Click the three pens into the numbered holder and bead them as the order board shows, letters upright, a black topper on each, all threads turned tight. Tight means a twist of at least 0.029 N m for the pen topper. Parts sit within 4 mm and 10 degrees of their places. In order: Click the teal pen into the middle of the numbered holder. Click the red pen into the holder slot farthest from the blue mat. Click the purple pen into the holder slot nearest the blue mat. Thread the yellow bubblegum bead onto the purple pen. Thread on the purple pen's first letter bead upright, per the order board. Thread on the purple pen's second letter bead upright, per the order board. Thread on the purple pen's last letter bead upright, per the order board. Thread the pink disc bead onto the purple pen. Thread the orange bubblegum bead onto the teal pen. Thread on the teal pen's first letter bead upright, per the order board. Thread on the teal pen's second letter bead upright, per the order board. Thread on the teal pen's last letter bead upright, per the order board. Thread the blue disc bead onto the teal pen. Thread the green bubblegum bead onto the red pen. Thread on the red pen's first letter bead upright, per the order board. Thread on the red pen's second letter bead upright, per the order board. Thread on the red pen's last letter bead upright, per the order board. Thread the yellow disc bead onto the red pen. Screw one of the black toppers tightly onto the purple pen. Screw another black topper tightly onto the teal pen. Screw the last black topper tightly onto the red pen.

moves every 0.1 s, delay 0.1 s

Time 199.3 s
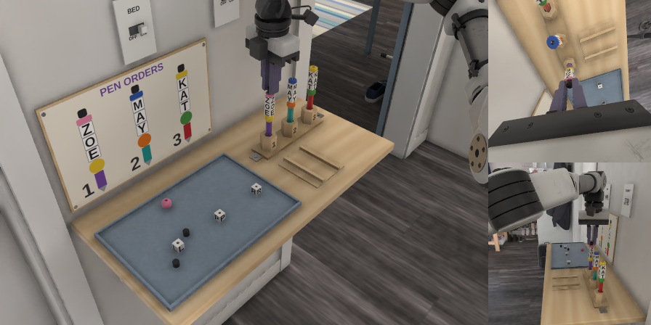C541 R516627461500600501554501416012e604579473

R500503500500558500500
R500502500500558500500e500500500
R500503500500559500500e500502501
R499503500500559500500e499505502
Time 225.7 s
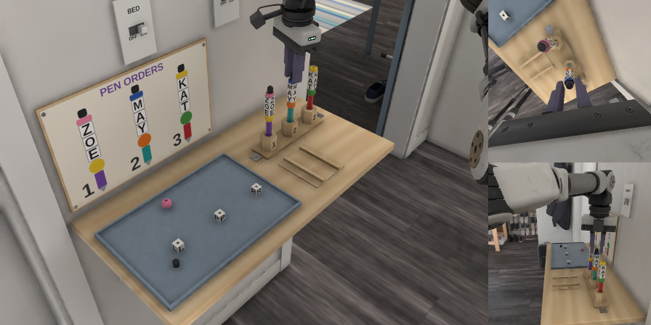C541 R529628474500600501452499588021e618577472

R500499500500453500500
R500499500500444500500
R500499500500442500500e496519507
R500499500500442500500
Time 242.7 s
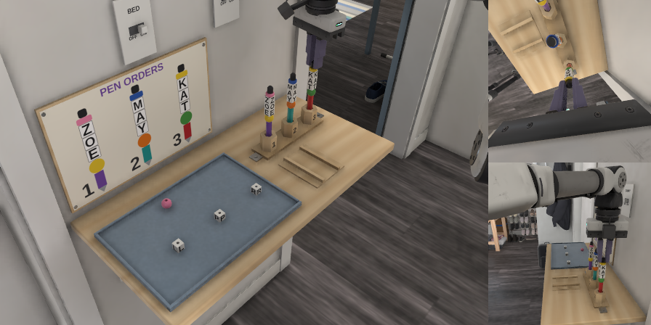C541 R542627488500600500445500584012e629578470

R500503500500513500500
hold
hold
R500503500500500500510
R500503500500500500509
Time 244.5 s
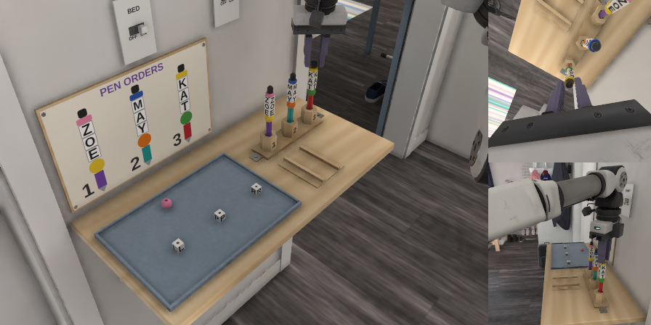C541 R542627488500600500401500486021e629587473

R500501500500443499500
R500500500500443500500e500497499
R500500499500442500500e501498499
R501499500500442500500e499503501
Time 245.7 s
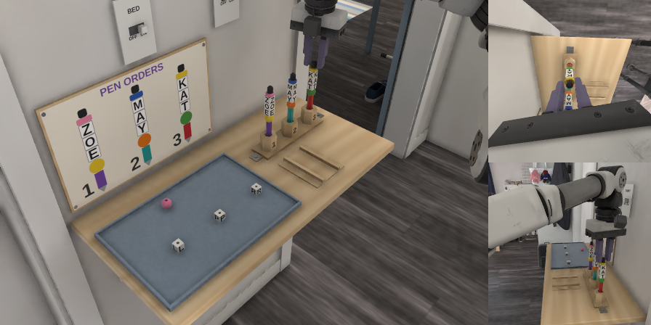C541 R541627488500600500592500461021e628588474

R500500500500442500500e500497499
R500500500500443500500
R500500500500443500500e500500500
R500501500500455500488e501494498
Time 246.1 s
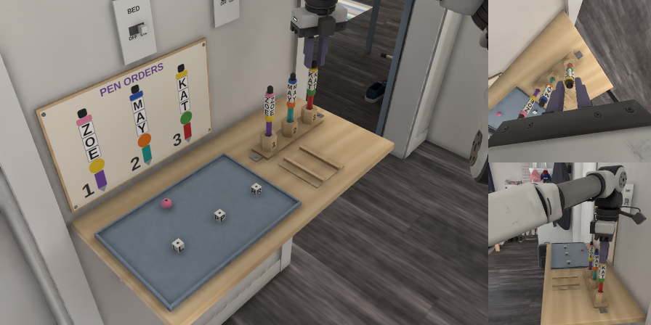C541 R542627488500600500589500545021e628589474

R501500500500478500500
hold
hold
hold
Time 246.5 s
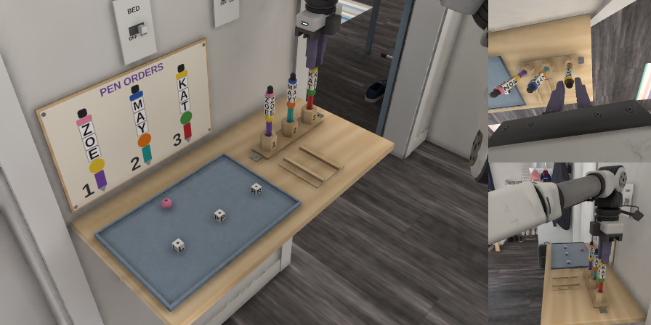C541 R542627488500600500563500577014e629588473

hold
R500501500500513500500
R500502500500537499496
R500502500500553499500
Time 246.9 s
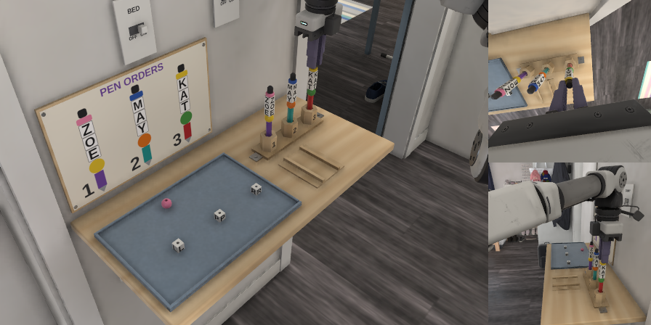C541 R542627488500600500575500566012e629585473

R500503500500558500500
R500503500500558500500
R500503500500558500500e501492496
R500503500500558500500e501497498
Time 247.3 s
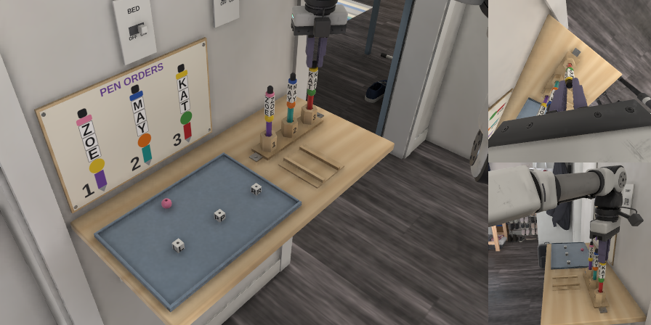C541 R542627488500600501600500497012e629580471

R500503500500558500500e500502501
R500503500500558500500e500501501
R500503500500558500500e500499500
R500503500500558500500e500501500
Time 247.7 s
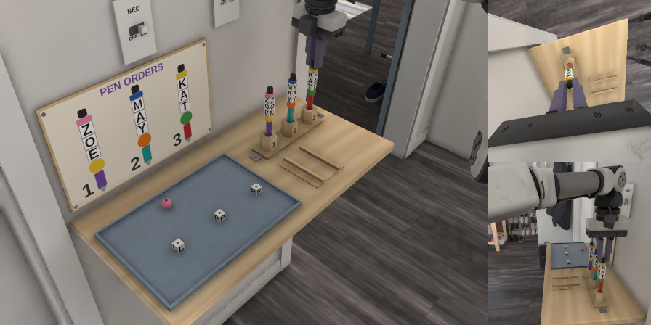C541 R542627488500600501562501421012e629579470

R500503500500558500500e500501500
R500503500500559500500e500503501
R500503500500559500500e500502501
R500503500500558500500e500502501
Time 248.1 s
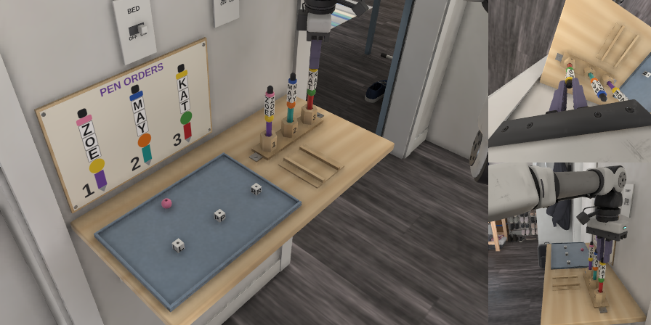C541 R542627488500600501478501402012e629579470

R500503500500558500500e500498499
R500503500500558500500e500503501
R500503500499558500500e500501501
R500502500499558500500e500504502
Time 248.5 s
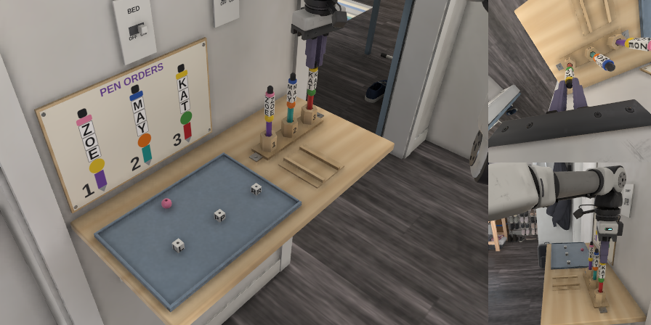C541 R542627488500600501411501455012e629579470

R500502500500558500500
R500502500500558500500e500503501
R500502500500559500500e500502501
R499502500500558500500e500504502
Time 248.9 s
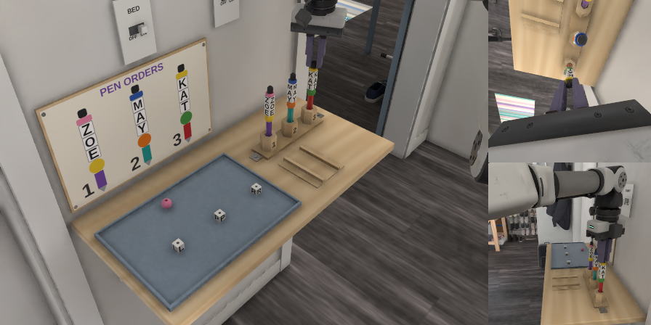C541 R542627488500600501408500540012e629579470

R500502500500558500500e500500500
R500502500500545500500
R500502500500522500500
hold
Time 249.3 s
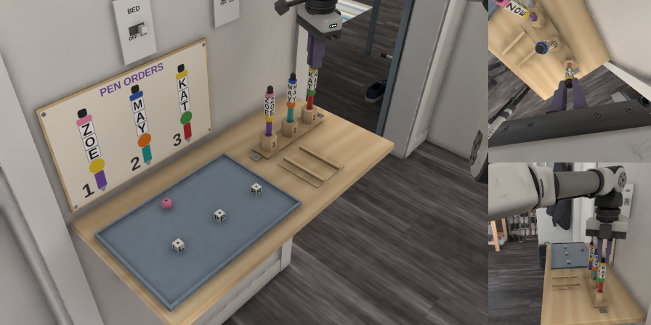C541 R542627488500600501465499594012e629578470

hold
R500502500500499500510
R500502500500499500509
hold
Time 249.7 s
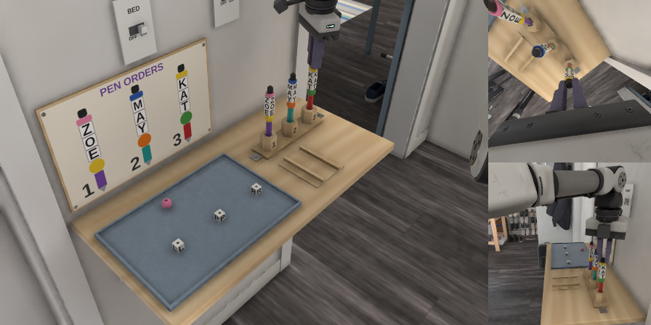C541 R542627488500600501470499595012e629578470

hold
R500500500500496500500
R500500500500476500500
R499499500500453500500
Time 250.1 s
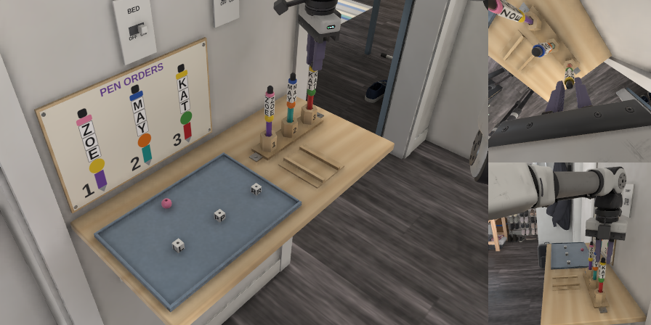C541 R542628488500600501463499593021e629578470

R499499500500443500500
R500499500500442500500e498520508
R500499500500442500500
R500499500500442500500e498511504
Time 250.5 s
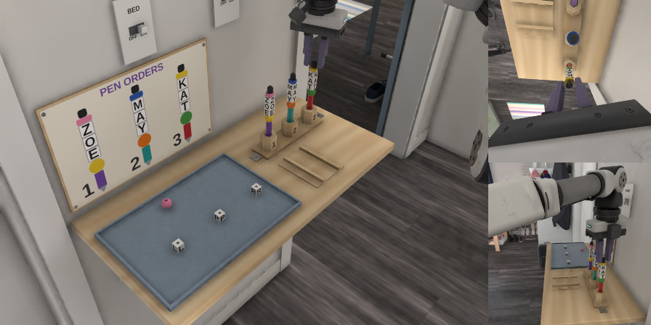C541 R541627488500600500406500534021e629585473

R500500500500441500500e499500500
R500500500500441500500
R500500500500442500500e500499500
R500500500500442500500e501497499
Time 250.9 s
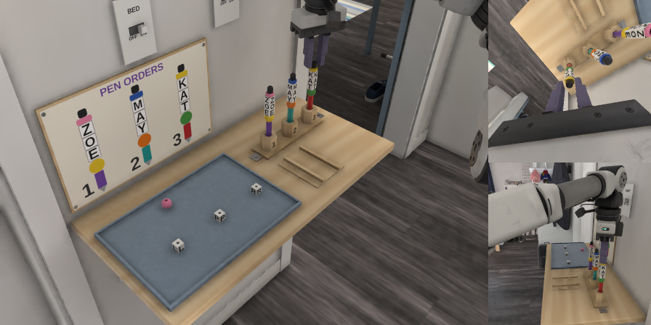C541 R541627488500600500414500449021e628588474

R501500500500442500500
R500500500500442500500e500500500
R500500500500441500500
R500500499500441500500e501498499
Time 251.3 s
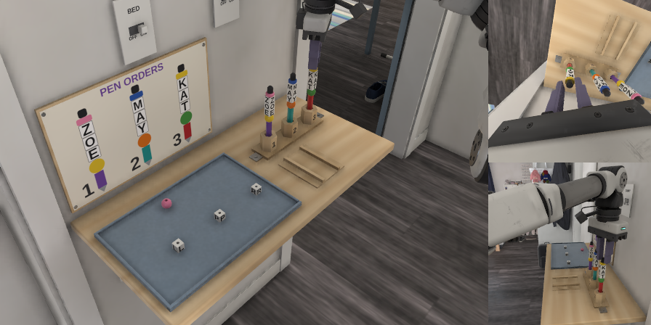C541 R541627488500600500485500401021e628588474

R500500500500442500500e501498499
R500500500500442500500
R500500500500442500500e501498499
R500501500500442500500
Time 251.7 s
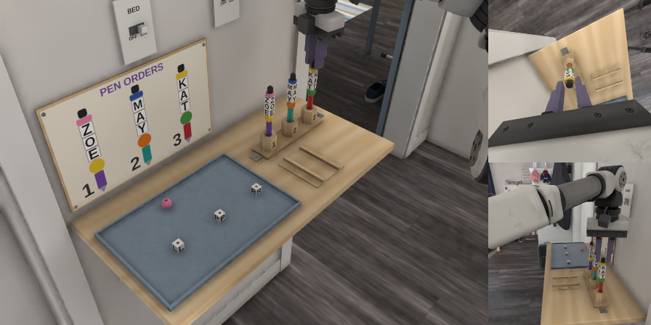C541 R541627488500600500567500426021e628589474

R500499500500442500500e501497499
R500500500499441500500e500497499
R500500500500441500500e500503501
R500500500500442500500e500499500
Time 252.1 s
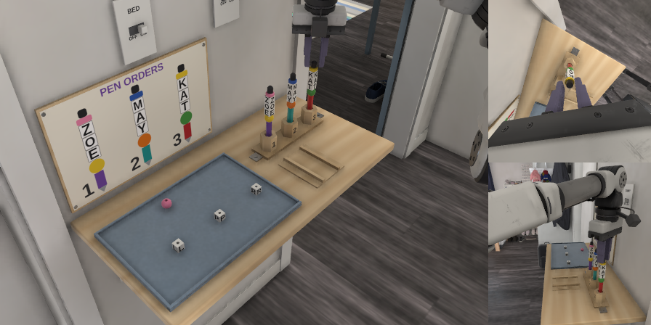C541 R542627488500600500600500505021e628588474

R500500500500442500500
R500500500500446500488e498509503
R500501500500466500500
R500500501500488500500
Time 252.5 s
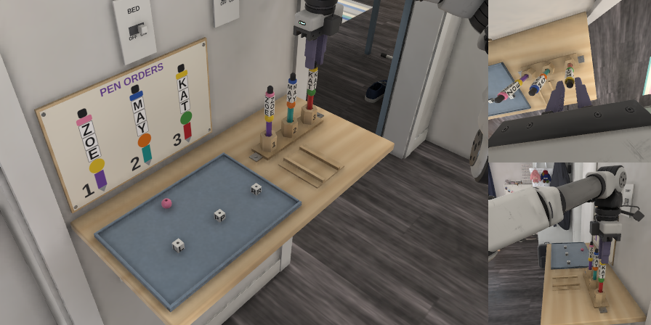C541 R541627488500600500566500575021e628590474

hold
R500500500
hold
R500500500500504499496
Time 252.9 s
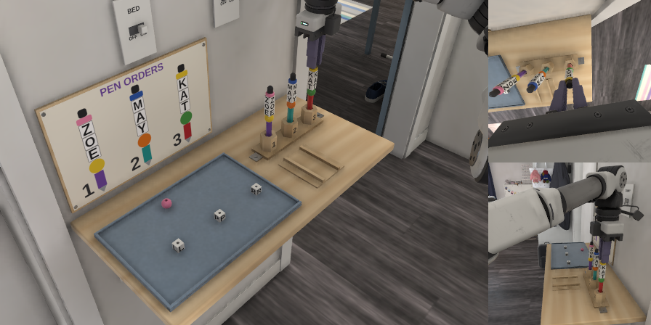C541 R542627488500600500562500578012e628591475

R500501500500524500500
R500502500500546500500
R500502500500556500500
R500502500500558500500
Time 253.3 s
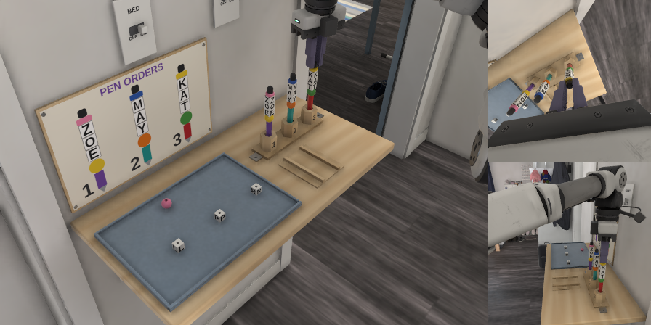C541 R542627488500600500591500542012e628588474

R500502500500559500500e503481492
R500502500500559500500
R500502500500558500500e501492497
R500502500500558500500e501498499
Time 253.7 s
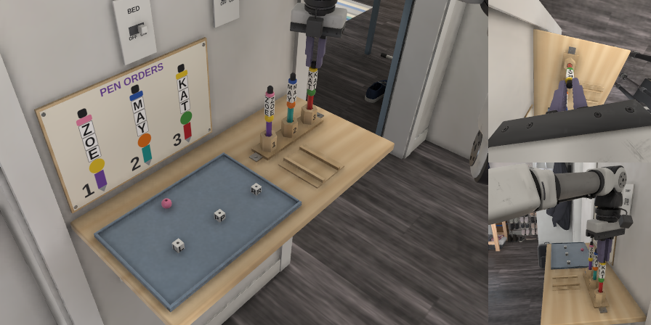C541 R542627488500600501590500457012e629580471

R500502500500558500500e501499499
R500502500500558500500e501500500
R500502500500558500500e501502501
R500502500500559500500e501503501
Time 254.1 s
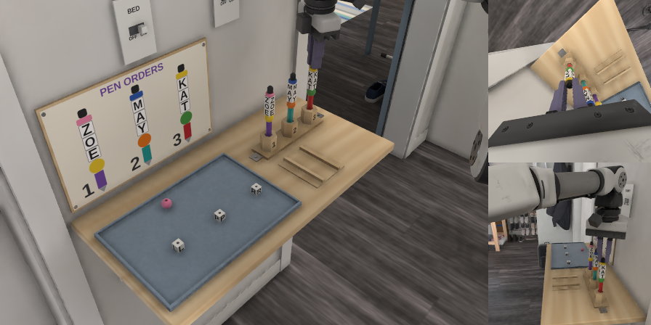C541 R542627488500600501524500403012e629579470

R500502500500559500500
R500502500500558500500e500501500
R500502500500558500500e500502501
R499502500500558500500e500504502
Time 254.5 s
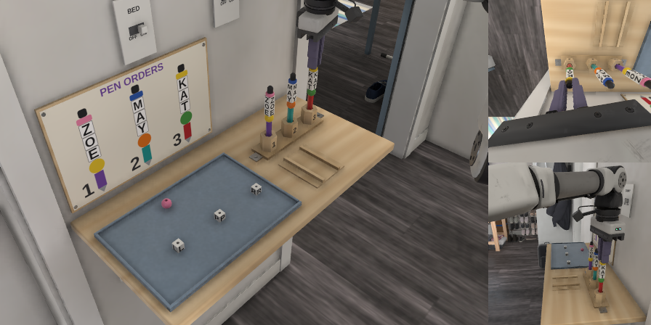C541 R542627488500600500440500420012e629579470

R500502500500558500500
R500502500500558500500e500503501
R500502500500558500500
R499502501500558500500e500505502
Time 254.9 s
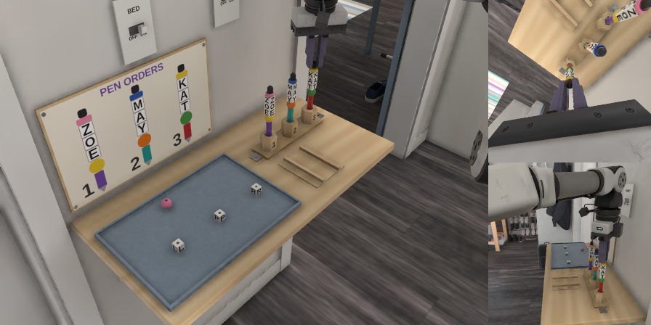C541 R542627488500600500400500495012e629579470

R500502500500558500500
R500502500500558500500e500504502
R500502500500559500500e500502501
R500502501500554500500
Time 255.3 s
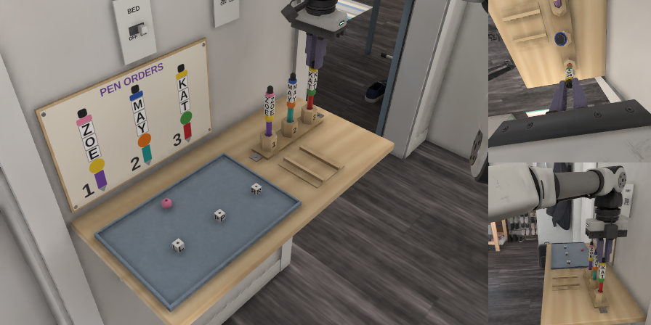C541 R541627488500600501432499574012e629579470

R500502501500534500500
R500502500
hold
hold
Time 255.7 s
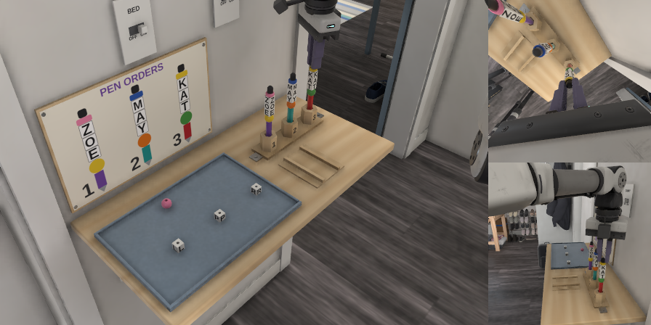C541 R542627488500600501468499595012e629577469

R500502500500500500510
R500502500500500500509
hold
R500502501
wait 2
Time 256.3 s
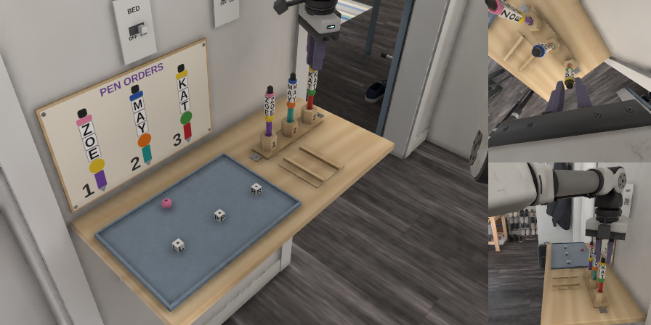C541 R542628488500600501468499595021e629577469

R500500500500495500500
R500500500500475500500
R500499500500454500500
R500499500500444500500
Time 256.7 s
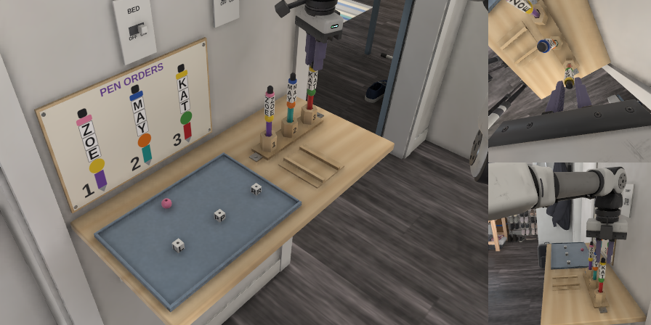C541 R542628488500600501445499583021e629578470

R499499500500442500500e497520508
R500499499500442500500
R500499500500442500500
R500499500500442500500e498504502
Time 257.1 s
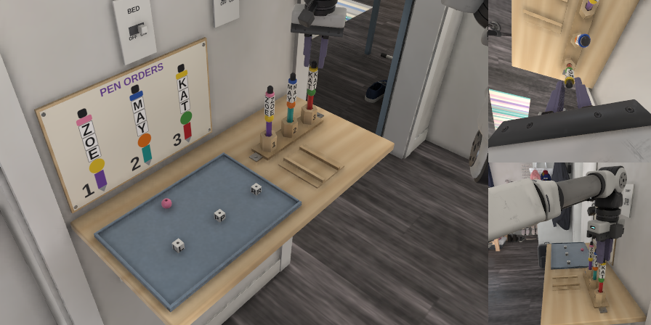C541 R542627488500600500401500511021e629586473

R500500500500442500500e500499500
R500500500501442500500
R500500500500442500500e500499500
R500500500500442500500
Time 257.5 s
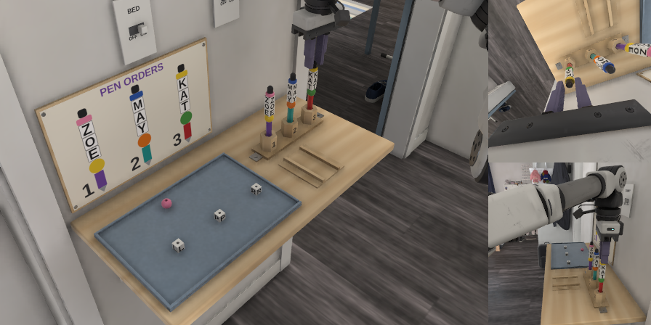C541 R541627488500600501428500431021e628589474

R501500500500442500500e501499499
R500501500500442500500e500498499
R500500500500442500500
R500499499500442500500e500499500
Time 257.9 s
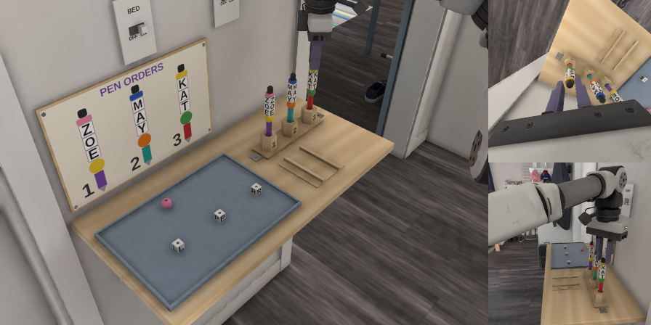C541 R542627488500600501507501400021e628588474

R500500500500442500500e500497499
R500500500500442500500e500500500
R500500500500442500500e500500500
R500500500500442500500e500500500
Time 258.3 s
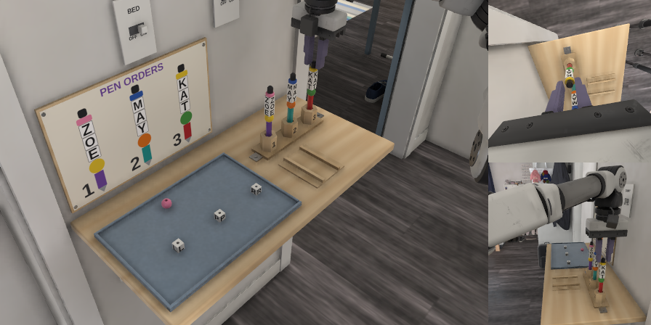C541 R541627488500600501582500442021e628588474

R500500500500442500500e500497499
R500500500500442500500
R501500500500442500500e500499500
R500500500500442500500e500496499
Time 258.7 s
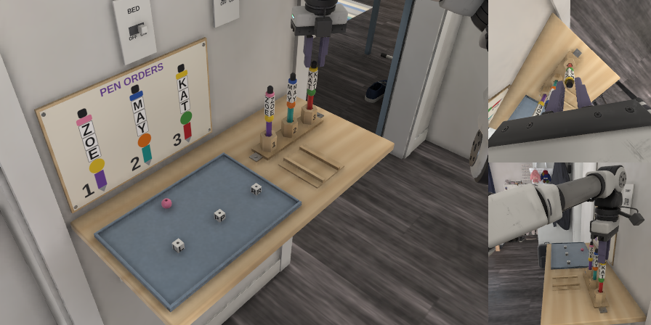C541 R542627488500600501597500526021e628589474

R500500500500446500488
R500500500500466500500
hold
hold
